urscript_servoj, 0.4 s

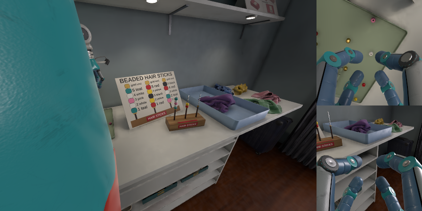R joints 4 29 -72 109 -87 -41 -124, 319 -29 147, 85 53 0, 38 -61 -70, 30, tips 0 -22 123, 22 0 123, 0 21 123, -22 0 123. L joints -51 63 50 104 -101 94 -48, 125 673 245, 1 -1 -100, 88 -48 1, 26, tips 0 20 123, 20 0 123, 0 -20 123, -20 0 123. Torso joints 564. Base. Head 58 28. Camera 124 77 406, 47 75 -47, 85 -53 0
servoj([0.0647, 0.5096, -1.2492, 1.8962, -1.5151, -0.7204, -2.1567]) # right
rq_move(195) # right
set_thumb([0.000, -0.022, 0.123]) # right
set_index([0.022, 0.000, 0.123]) # right
set_middle([0.000, 0.021, 0.123]) # right
set_ring([-0.022, 0.000, 0.123]) # right
servoj([-0.8833, 1.1020, 0.8766, 1.8206, -1.7584, 1.6345, -0.8384]) # left
rq_move(202) # left
set_thumb([0.000, 0.020, 0.123]) # left
set_index([0.020, 0.000, 0.123]) # left
set_middle([0.000, -0.020, 0.123]) # left
set_ring([-0.020, 0.000, 0.123]) # left
set_torso([0.564])
set_base([0.000, 0.000, 0.0000])
set_head([1.0135, 0.4884])

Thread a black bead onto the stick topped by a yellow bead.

rq_move(196) # right
set_index([0.021, 0.000, 0.123]) # right
set_ring([-0.021, 0.000, 0.123]) # right
servoj([-0.7483, 1.2603, 0.7724, 1.3575, -1.7335, 1.5769, -1.2279]) # left
set_middle([0.000, -0.020, 0.124]) # left
set_ring([-0.019, 0.000, 0.123]) # left
set_base([0.000, 0.000, 0.0001])
